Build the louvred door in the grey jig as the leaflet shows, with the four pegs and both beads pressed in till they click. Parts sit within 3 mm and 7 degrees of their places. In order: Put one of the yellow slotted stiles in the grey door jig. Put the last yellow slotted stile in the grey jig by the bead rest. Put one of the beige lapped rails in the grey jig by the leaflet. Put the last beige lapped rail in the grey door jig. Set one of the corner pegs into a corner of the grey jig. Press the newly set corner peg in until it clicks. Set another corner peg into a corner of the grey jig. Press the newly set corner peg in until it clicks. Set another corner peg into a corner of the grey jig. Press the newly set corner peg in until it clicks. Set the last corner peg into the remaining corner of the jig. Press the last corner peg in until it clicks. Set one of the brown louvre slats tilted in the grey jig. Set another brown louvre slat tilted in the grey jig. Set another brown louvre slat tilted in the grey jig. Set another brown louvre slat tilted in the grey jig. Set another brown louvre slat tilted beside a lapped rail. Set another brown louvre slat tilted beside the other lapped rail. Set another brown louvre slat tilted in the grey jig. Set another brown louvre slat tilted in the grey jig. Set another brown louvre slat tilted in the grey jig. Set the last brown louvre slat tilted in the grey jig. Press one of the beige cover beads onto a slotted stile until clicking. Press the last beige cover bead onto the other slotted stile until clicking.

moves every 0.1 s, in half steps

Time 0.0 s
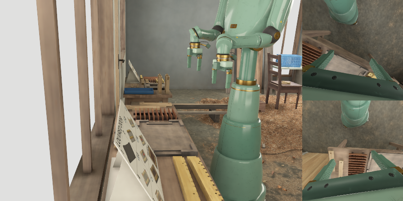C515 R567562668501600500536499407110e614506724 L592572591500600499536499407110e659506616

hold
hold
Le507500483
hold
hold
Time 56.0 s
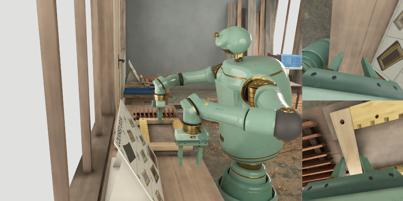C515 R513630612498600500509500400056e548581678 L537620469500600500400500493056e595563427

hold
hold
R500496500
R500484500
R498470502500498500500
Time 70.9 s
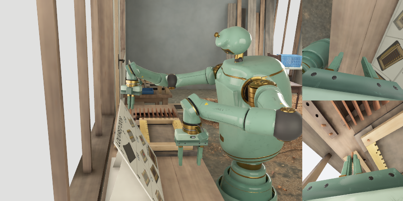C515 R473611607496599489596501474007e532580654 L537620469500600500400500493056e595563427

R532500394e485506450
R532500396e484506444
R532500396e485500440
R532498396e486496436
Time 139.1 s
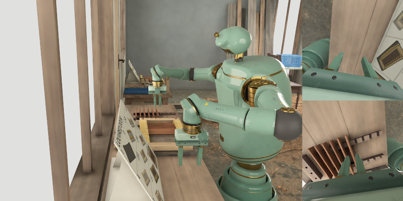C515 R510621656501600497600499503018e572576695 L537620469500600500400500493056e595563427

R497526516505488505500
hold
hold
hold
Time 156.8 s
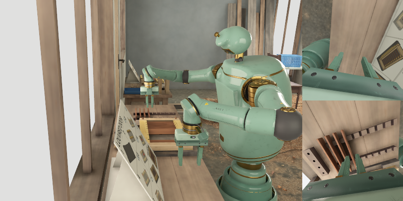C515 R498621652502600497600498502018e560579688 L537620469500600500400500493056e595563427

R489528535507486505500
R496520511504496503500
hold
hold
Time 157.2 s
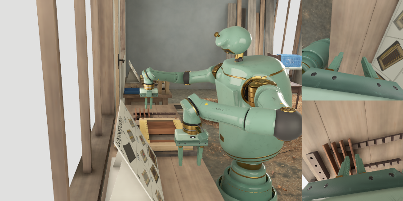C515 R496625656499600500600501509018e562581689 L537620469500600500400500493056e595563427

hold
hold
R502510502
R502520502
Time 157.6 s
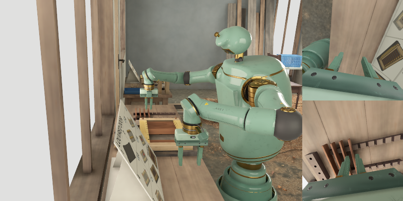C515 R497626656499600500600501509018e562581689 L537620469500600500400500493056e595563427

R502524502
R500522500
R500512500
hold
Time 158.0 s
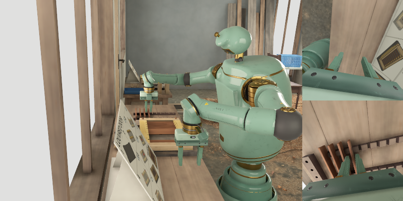C515 R497630656499600500600501509018e563583689 L537620469500600500400500493056e595563427

hold
R502500500
R502500500500500500482
hold
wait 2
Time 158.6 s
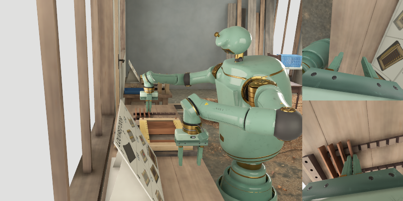C515 R497630657499600500600501509005e563583689 L537620469500600500400500493056e595563427

hold
hold
R500484500
R501466496500502500500
R508448481496510497500
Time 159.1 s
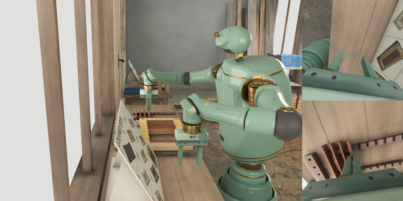C515 R497626656499600499600501507005e562581689 L537620469500600500400500493056e595563427

R516442460493518493500
R526456430490532486500
R533476402485542481500
R538488389483548481500
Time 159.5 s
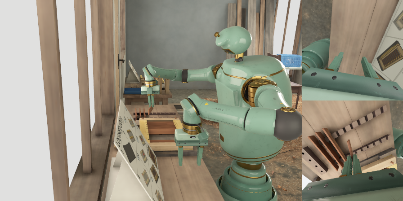C515 R502618639508599490598491482005e558577687 L537620469500600500400500493056e595563427

R538494385481550480500
R536496385482552478500
R536494385480552478500
R537494383479552480500
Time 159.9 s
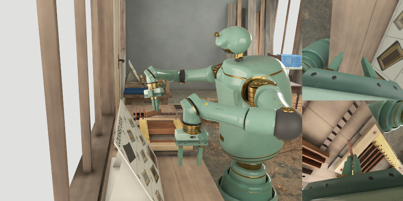C515 R510617615515595473582473450005e552577683 L537620469500600500400500493056e595563427

R537494383481552480500e479524474
R534494384481550480500
R532496384481550480500
R532494384481552480500
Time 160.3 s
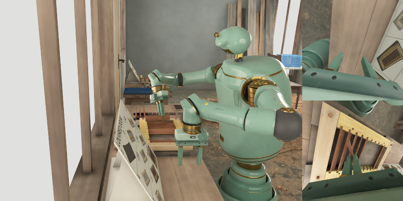C515 R516616590515588456554455429005e547581676 L537620469500600500400500493056e595563427

R532494384481552480500
R532494384479552480500
R530498386481550482500
R526506395483542484500
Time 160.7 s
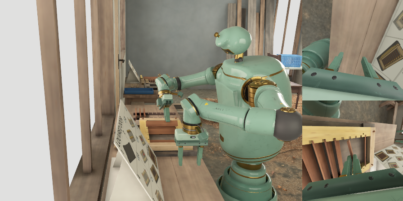C515 R523615566508580441519440422005e542587668 L537620469500600500400500493056e595563427

R522516408486532489500e487544449
R514522438491518494500e496540458
R507522465496508497500
R503514484
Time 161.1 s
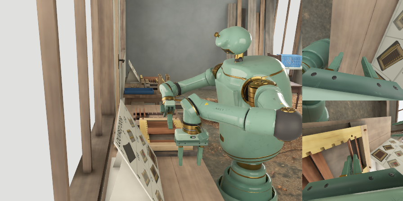C515 R525620555505577436507436424005e540594659 L537620469500600500400500493056e595563427

hold
hold
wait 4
R501506496
R502510490500500502500
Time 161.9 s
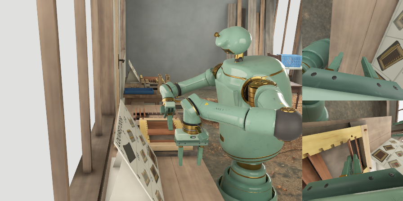C515 R525621554504577436507436424005e540595659 L537620469500600500400500493056e595563427

R502512488
R502514488
R503520484
R502524478
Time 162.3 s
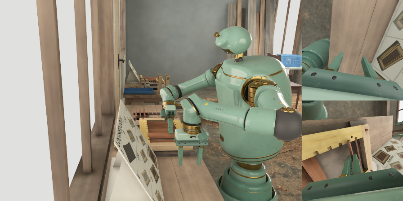C515 R525625550504576436507436424005e540597656 L537620469500600500400500493056e595563427

R502524478
R503522482
R502512490
R501504496
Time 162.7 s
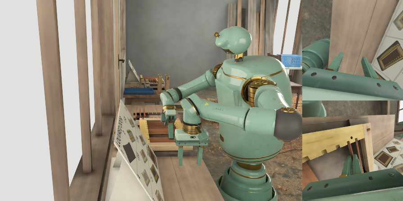C515 R525628547504576436507435424005e541600653 L537620469500600500400500493056e595563427

hold
hold
R502498500500500500515
R502498500500500500508
hold
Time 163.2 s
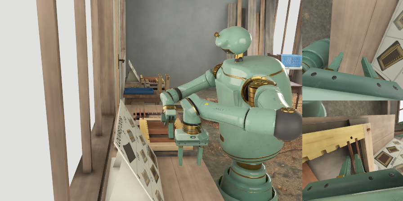C515 R525628547504576436507436424013e541600652 L537620469500600500400500493056e595563427

hold
R500496502
R500486512
R497474526500498500500
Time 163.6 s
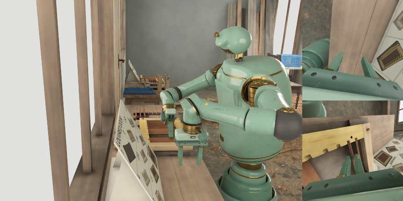C515 R525626549504576436507436424013e541599653 L537620469500600500400500493056e595563427

R489466557503488505500
R479466588508474510505
R471476610513460515500
R465488622517452518500
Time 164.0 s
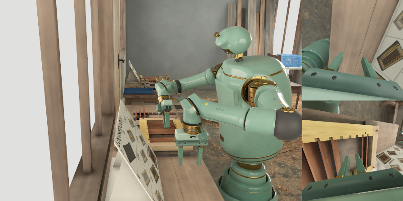C515 R520621568510581443529443423018e542591665 L537620469500600500400500493056e595563427

R459494627519448520500e517464548
R459496629519446520500
R459498629519444520500
R457498628521444520500
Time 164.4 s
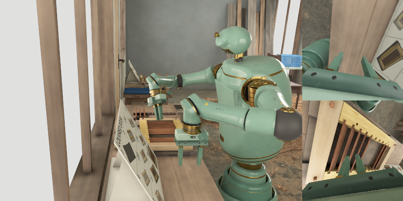C515 R512620595516590460565460436018e546583675 L537620469500600500400500493056e595563427

R457498628520444522500
R457498628520446522500
R455498630521446520500
R453498629521446520500
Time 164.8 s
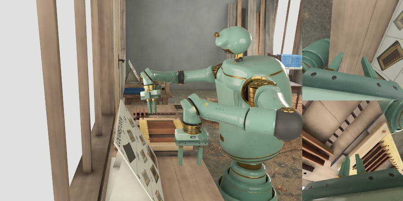C515 R502620623513597479590479463018e550578680 L537620469500600500400500493056e595563427

R453498629520446522500
R453498627520446522500
R454502622519448520500
R459512608517454518500e520518512
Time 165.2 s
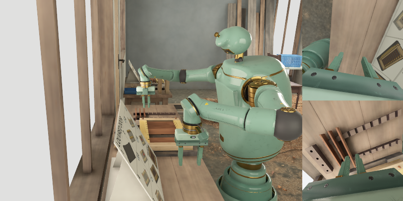C515 R493620649504600495600496498018e554577685 L537620469500600500400500493056e595563427

R474524572514470513500e515524505
R487530536509486508500
R496520511503494505500
hold
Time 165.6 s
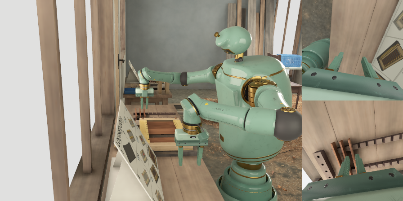C515 R490625656499600499600501509018e557581685 L537620469500600500400500493056e595563427

hold
hold
hold
R500510502
R500520502
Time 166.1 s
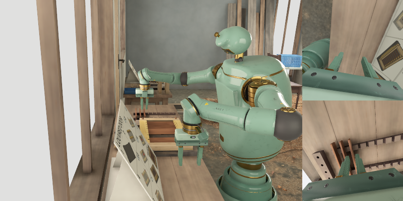C515 R490626656499600499600501509018e557582685 L537620469500600500400500493056e595563427

R500524500
R502522500
R502512500
hold
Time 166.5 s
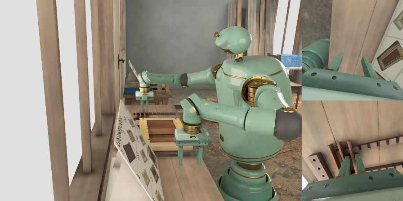C515 R490630656499600499600501509018e558584685 L537620469500600500400500493056e595563427

hold
R500500500500500500482
hold
hold
hold
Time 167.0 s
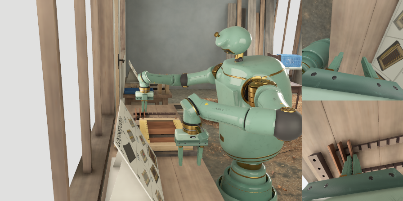C515 R490630656499600500600501509005e558584685 L537620469500600500400500493056e595563427

hold
hold
R502484500
R502466498500502500500
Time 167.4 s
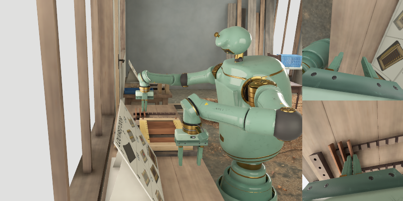C515 R490628656499600500600501508005e558583685 L537620469500600500400500493056e595563427

R506446491500506498500
R511438476497512495500
R525450446490526488500
R538470418485540483500
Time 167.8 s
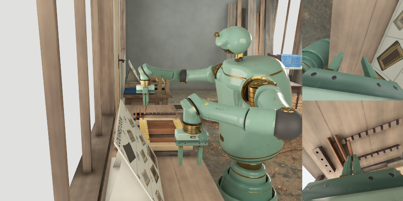C515 R493617648504600495600496494005e555577685 L537620469500600500400500493056e595563427

R543486400483546481500
R545496395482550478500
R543498392482550478500
R543500392481550480500
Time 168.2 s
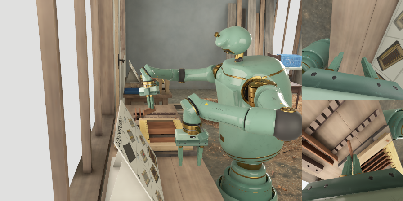C515 R502616625514597480590479461005e552575683 L537620469500600500400500493056e595563427

R543498392481550480500
R543498392481552480500
R543498392481552480500
R541498392481550480500
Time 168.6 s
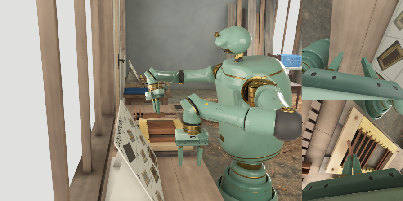C515 R511616603516591462565461435005e549577680 L537620469500600500400500493056e595563427

R541498392479550480500e492530480
R539498393479550480500e492534478
R539498393481552480500
R539498393481550480500
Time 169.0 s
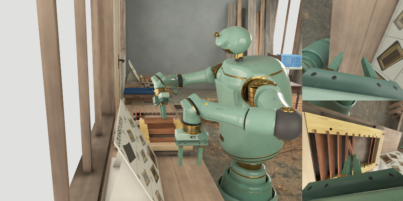C515 R519616580512583445531445423005e546583675 L537620469500600500400500493056e595563427

R536504397483546482500
R530510406484540487500
R519518430489526492500
R510520459494512497500
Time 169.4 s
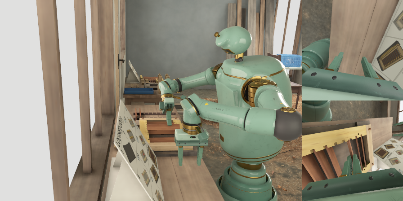C515 R524619563505577436508436423005e543589667 L537620469500600500400500493056e595563427

R503514482
R501504494
hold
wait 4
R503504494
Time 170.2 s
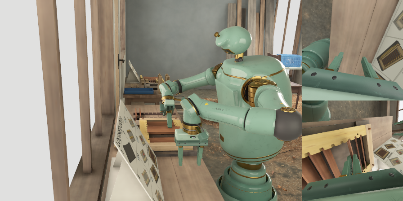C515 R524620561504577436507436424005e543591666 L537620469500600500400500493056e595563427

R502510490
R502514488
R502514488
R503518484
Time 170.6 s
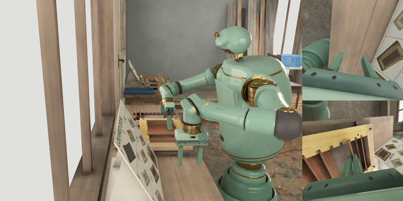C515 R525623559504577436507436424005e543593664 L537620469500600500400500493056e595563427

R502524480
R502524478
R502522480
R502512490
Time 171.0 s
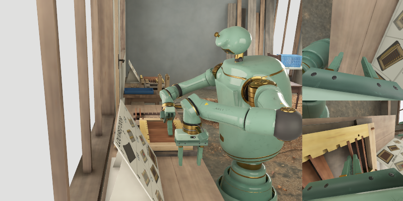C515 R525628554504577436507436424005e542597660 L537620469500600500400500493056e595563427

hold
hold
hold
R500500500500500500514
